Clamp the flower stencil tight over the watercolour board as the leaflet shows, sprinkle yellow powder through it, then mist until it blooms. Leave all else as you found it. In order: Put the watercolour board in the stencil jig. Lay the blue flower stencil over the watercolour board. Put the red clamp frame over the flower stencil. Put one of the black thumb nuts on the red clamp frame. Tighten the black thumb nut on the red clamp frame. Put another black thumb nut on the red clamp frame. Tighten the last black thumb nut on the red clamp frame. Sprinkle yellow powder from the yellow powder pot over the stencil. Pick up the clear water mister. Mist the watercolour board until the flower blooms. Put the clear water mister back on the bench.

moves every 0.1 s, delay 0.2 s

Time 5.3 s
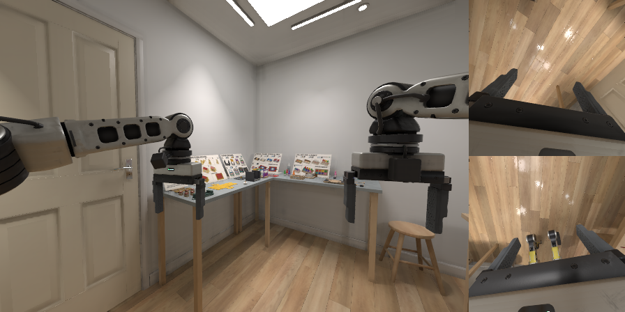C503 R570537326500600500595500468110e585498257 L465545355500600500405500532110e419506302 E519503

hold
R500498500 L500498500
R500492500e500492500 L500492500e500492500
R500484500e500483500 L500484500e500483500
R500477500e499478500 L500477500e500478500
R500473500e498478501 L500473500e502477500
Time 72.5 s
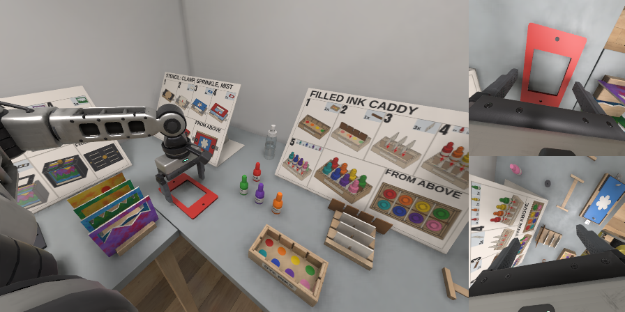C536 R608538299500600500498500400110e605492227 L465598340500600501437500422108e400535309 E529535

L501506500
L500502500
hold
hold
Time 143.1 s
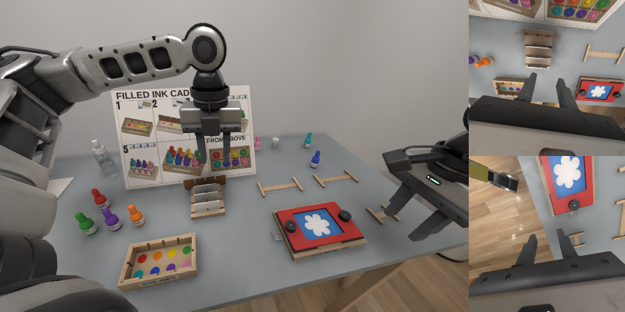C536 R581571292500600500469500595040e612501228 L490561328500600500600500505040e419520321 E529535

R520478463499461500500e512507458
R516484470500472500500
R511490478500483500500
R506495489499492500500
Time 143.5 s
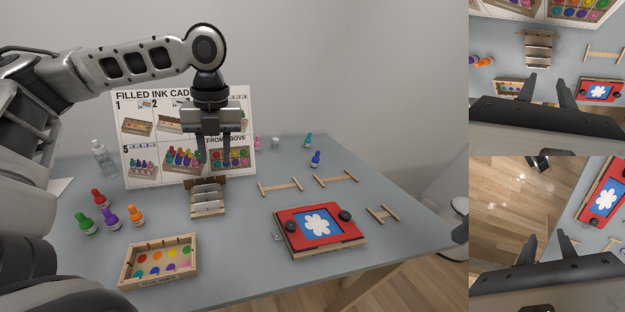C535 R589562276500600501422499563040e618505210 L490561328500600500600500505040e419520321 E529535

R502499497
hold
hold
hold
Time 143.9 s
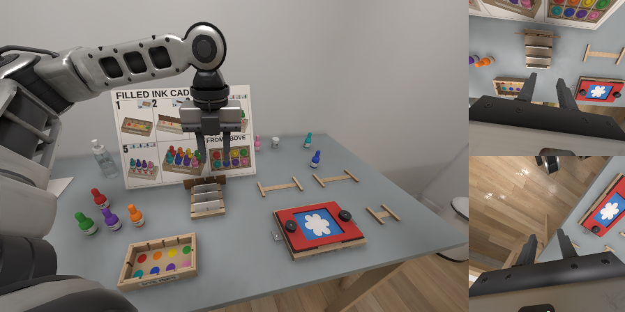C536 R590561273500600500418500557040e619506207 L490561328500600500600500505040e419520321 E529535

hold
hold
R501500500
hold
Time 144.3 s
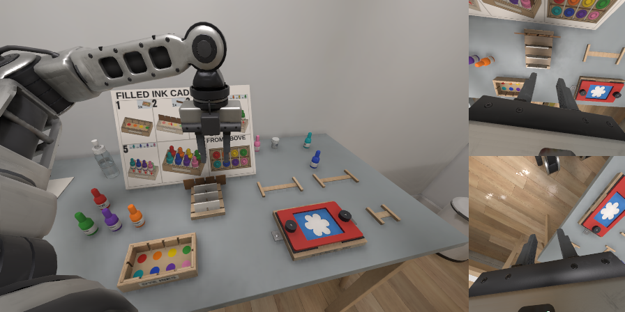C536 R590561273500600500418500557040e618506207 L490561328500600500600500505040e419520321 E529535

hold
hold
B500500503
B500500513
B500500526
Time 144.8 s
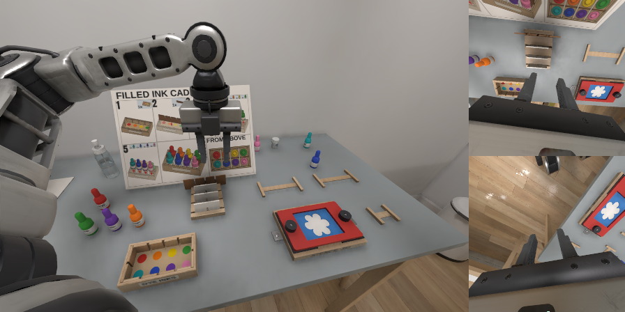C535 R591561273500600500418500557040e618506207 L490561328500600500600500505040e419520321 E529535

R499500501 B500500539
L499500500 B500500551
B500500561
R499500501 L499500500 B500500568
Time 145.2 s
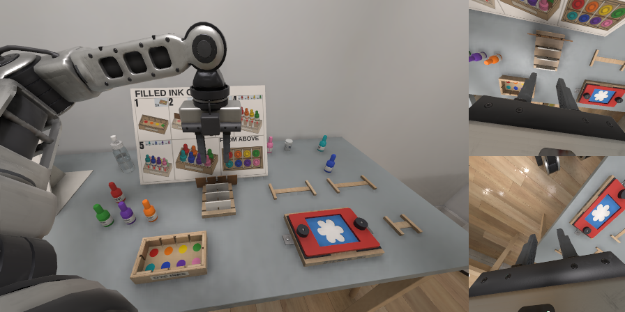C535 R590561273500600500418500557040e618506207 L489561328499600500600501505040e419520321 E529535

B500500572
L499500500500499500500 B500500574
B500500574
L500500500 B500500570
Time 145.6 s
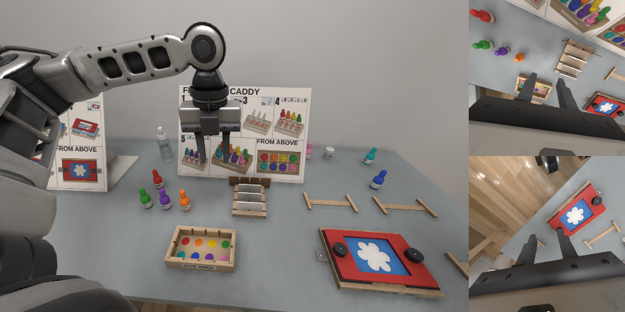C536 R590561274500600500418500557040e618506207 L489561328500600500600500505040e419520321 E529535

B500500563
B500500555
B500500544
R501500499 L501500500 B500500532
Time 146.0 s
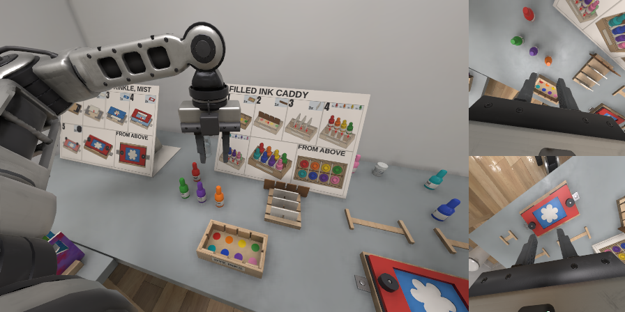C536 R590561274500600500418500557040e618506207 L489561328500600500600500506040e419520321 E529535

B500500518
L501500500500501500500
R500500499 L501500500
hold
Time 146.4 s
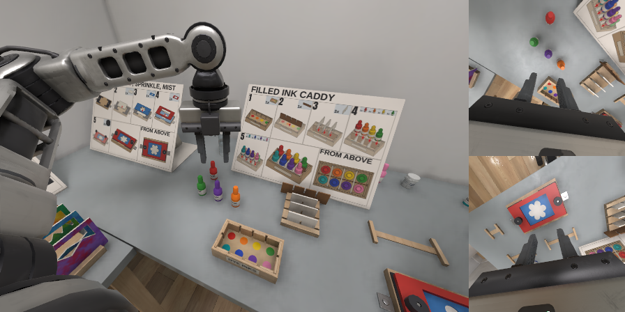C536 R591561273500600500418500557040e619506207 L489561328500600500600500505040e419520321 E529535

hold
hold
E494501
E473500
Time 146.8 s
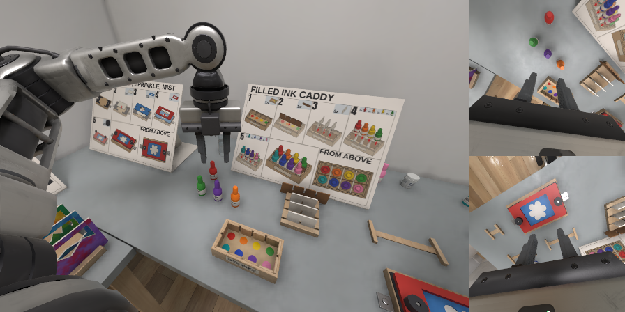C536 R590561273500600500418500557040e619506207 L490561328500600500600500505040e419520321 E529535

E442500
E411500
E394500
E397500
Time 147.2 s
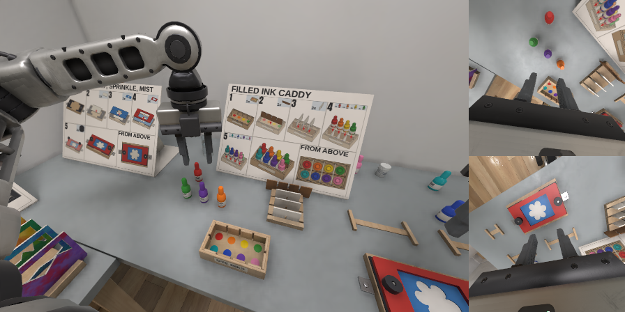C536 R580561290500600500408500540040e620506230 L470561324500600500597500524040e402520303 E517535

E420500
hold
hold
hold
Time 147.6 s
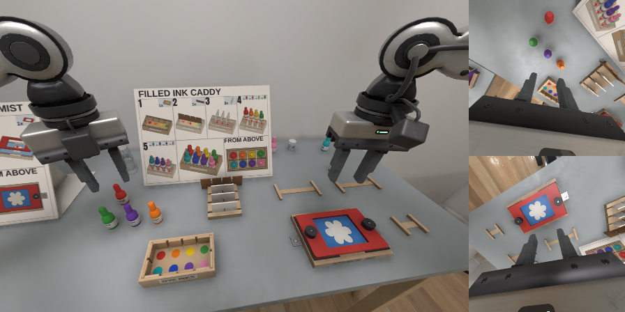C536 R552561315500600500400500504040e611506274 L437561306500600500581500558040e382520262 E496535

hold
hold
hold
hold
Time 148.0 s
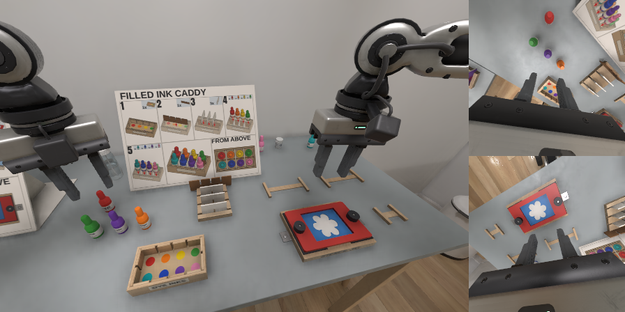C536 R550561316500600500400500501040e610506277 L435561305500600500580500560040e381520259 E494535

R500504510502500500518
R500509522505500500500
R499515535509500500500
R499518545513500500500
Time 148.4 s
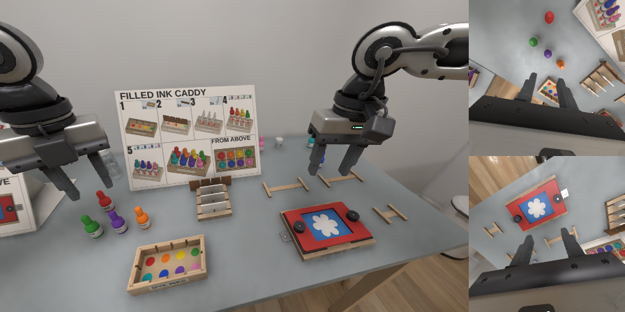C536 R550563321500600503400500501058e609507278 L435561305500600500580500560040e381520259 E494535

R499519551517499500500
R499520554521499500500e493505511
R499520555523500500500e492505511
R498519556524500500500
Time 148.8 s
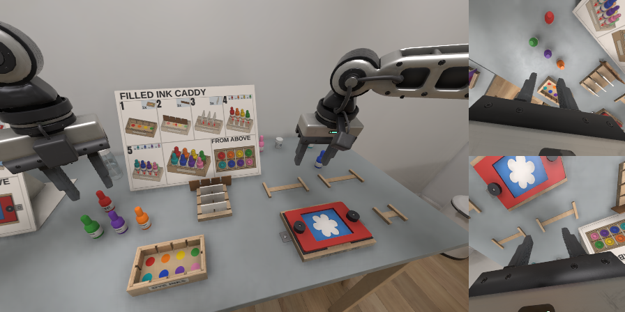C536 R549571342500596526400500500058e606509284 L435561305500600500580500560040e381520259 E494535

R498518556524499500500
R499517555524499500500
R499517554524499501500e493526516
R499518554523499501500
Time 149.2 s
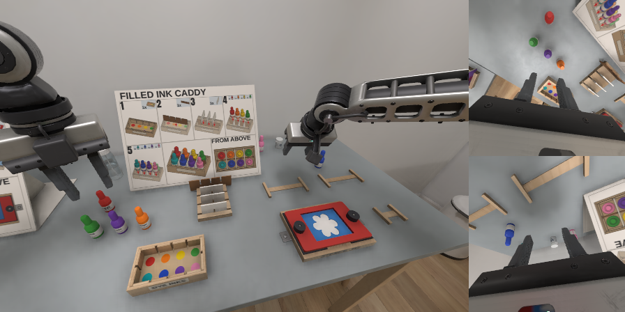C536 R549579366500582557400500500058e602514290 L435561305500600500580500560040e381520259 E494535

R499519552520500500500
R498518547516500500500
R498515536512500500500
R499512525508500500500
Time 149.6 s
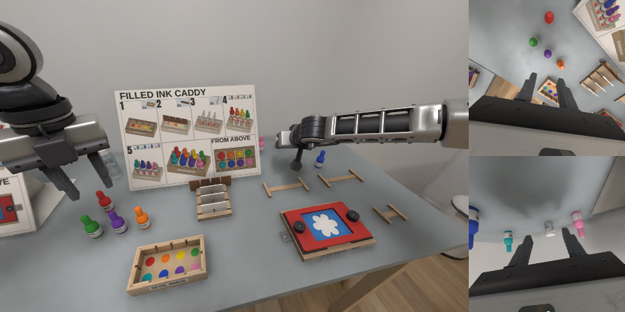C536 R548587388500562578400500499058e596526298 L435561305500600500580500560040e381520259 E494535

R499506513
hold
hold
hold
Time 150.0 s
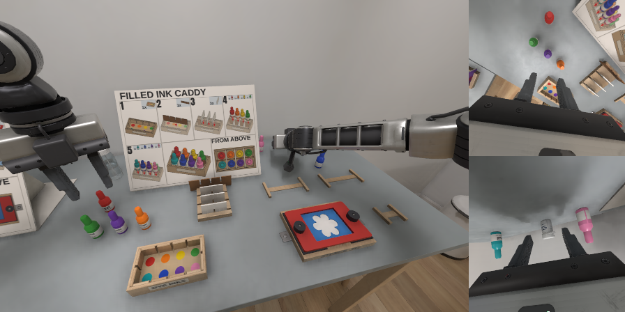C536 R548590395500557582400500499058e593531301 L435561305500600500580500560040e381520259 E494535

hold
hold
R501504507501500500500e496501502
R502508515e491505505
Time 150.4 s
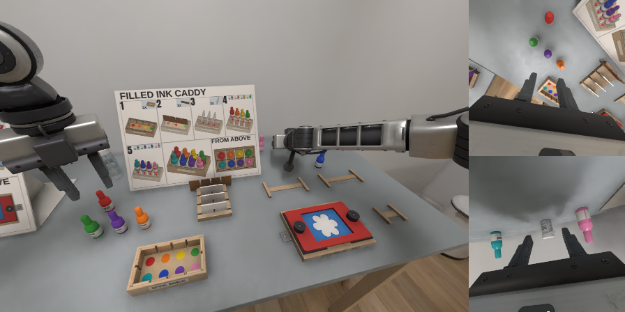C536 R548590395500557582400500499058e593531301 L435561305500600500580500560040e381520259 E494535

R501513521e485509508
R500515524e481510509
R500513520
R500509514
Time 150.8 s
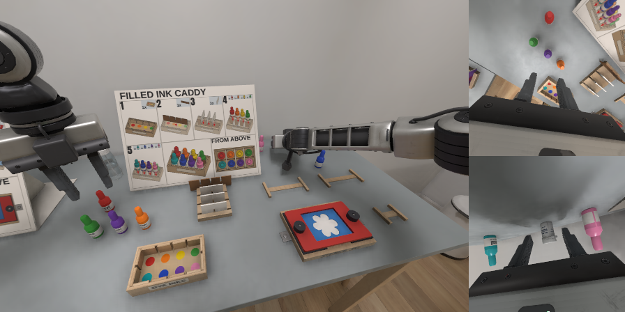C536 R548596404500556583400500499058e587535304 L435561305500600500580500560040e381520259 E494535

R500505507
hold
hold
hold
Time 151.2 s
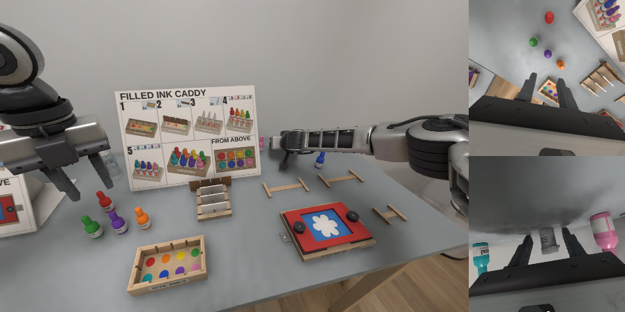C536 R548598407500556583400500499058e583537306 L435561305500600500580500560040e381520259 E494535

hold
hold
hold
R501500500
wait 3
R500500500500499501460
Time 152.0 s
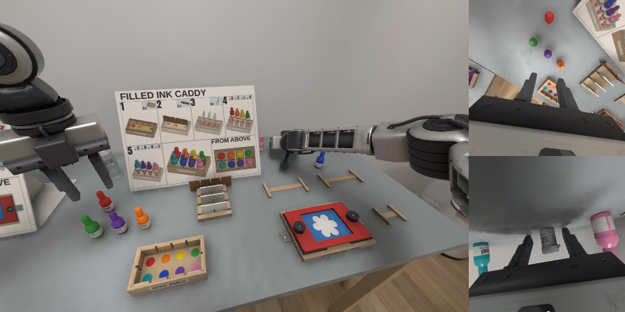C536 R549598407500556583400500499058e583537306 L435561305500600500580500560040e381520259 E494535

R500500500500499501460
R500500500500500500463
hold
R499495500500500501500
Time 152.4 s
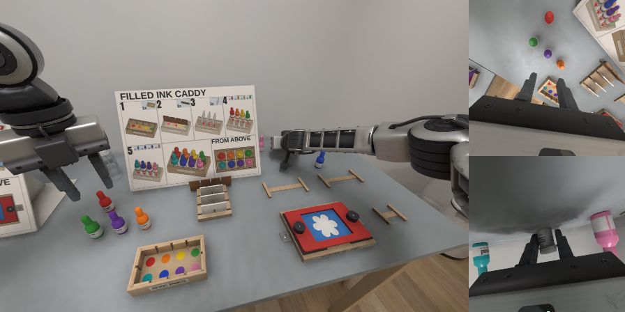C536 R549598407498556583400499499032e583537305 L435561305500600500580500560040e381520259 E494535

R499487499500500502500
R497475498501501508500
R493465496501503516500e514484493
R487458492499504526500
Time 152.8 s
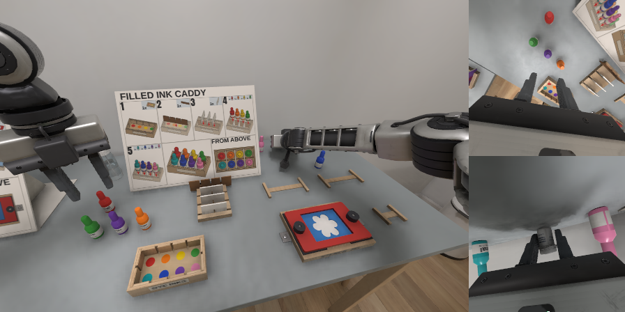C536 R548594406497556583400497499032e586535304 L435561305500600500580500560040e381520259 E494535

R482454488498504534500
R479454484496504538500
R478458482493504539500e519491487
R478462481489504539500
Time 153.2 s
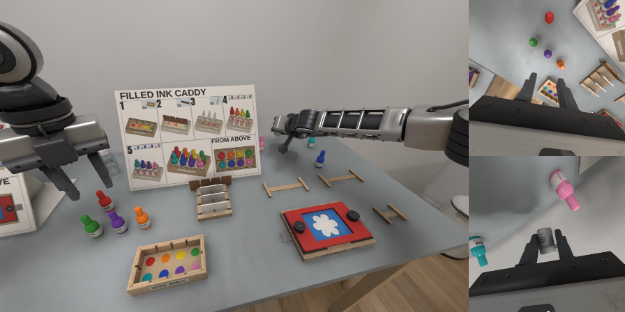C536 R542576402479552583410456506032e595529299 L435561305500600500580500560040e381520259 E494535

R478467479486503538500
R479471477484502537500
R480474475481501536500
R481477473478500534500
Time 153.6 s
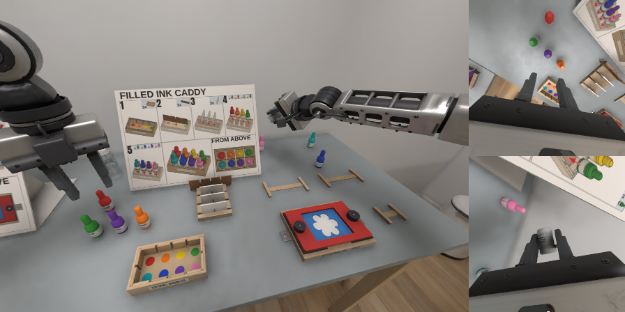C536 R532559393455547576449416522032e602527294 L435561305500600500580500560040e381520259 E494535

R482480471476500533500
R483484469474499531500
R485488467471498529500
R487492465469498527500
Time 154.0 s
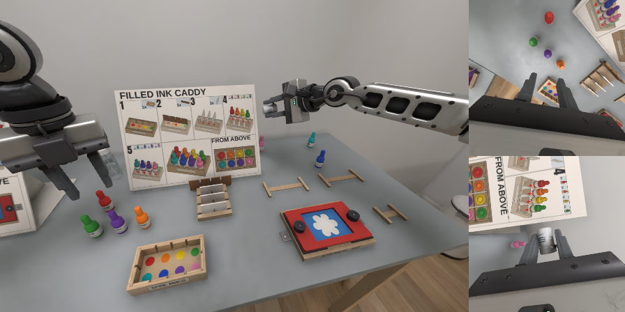C536 R524550381433541562495414552032e606531291 L435561305500600500580500560040e381520259 E494535

R490496464467498524500
R493500463466496522500
R497503463464496520500
R501507464463496517500
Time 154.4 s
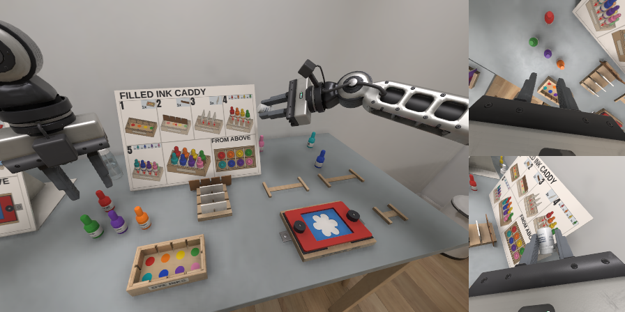C536 R520546366416536541521451585032e611535287 L435561305500600500580500560040e381520259 E494535

R503509464462495514500
R505511465461494512500
R508513465460493509500
R512515466460493506500
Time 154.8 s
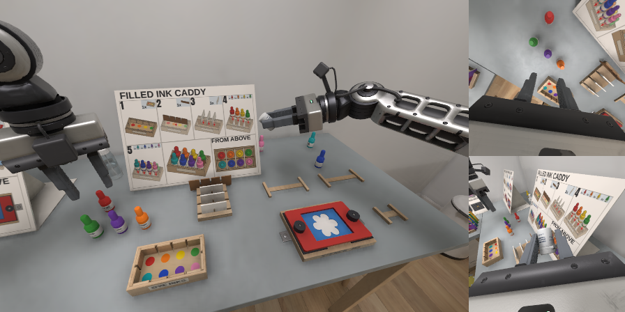C536 R520549350406530517520509597032e614538282 L435561305500600500580500560040e381520259 E494535

R515516467460493503500e506500492
R517517467459492500500
R520517468459491498500
R524517467460491495500
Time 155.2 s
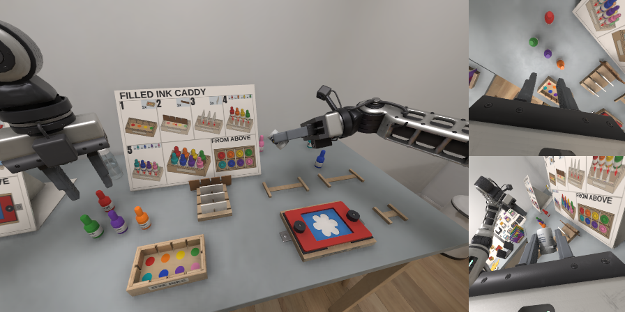C536 R526556334404523487508570571032e617539279 L435561305500600500580500560040e381520259 E494535

R528516466461491492500
R532514466463490490500
R536511468466490489500
R532504474474492490500e506494491
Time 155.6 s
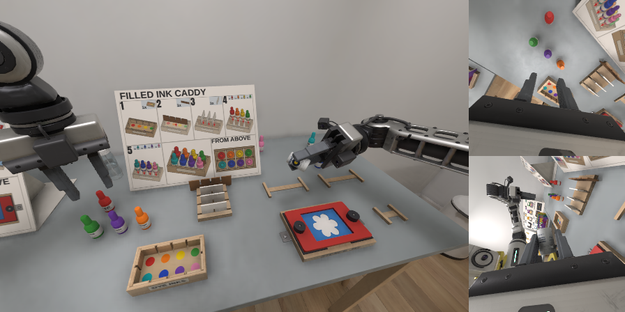C536 R538562319409518463510597521032e619540276 L435561305500600500580500560040e381520259 E494535

R522496482485494494500e503487496 Le500500500
R511492490501494501500e500488499
R504492496519494511500e500495499
R501493498532494519500e502500498
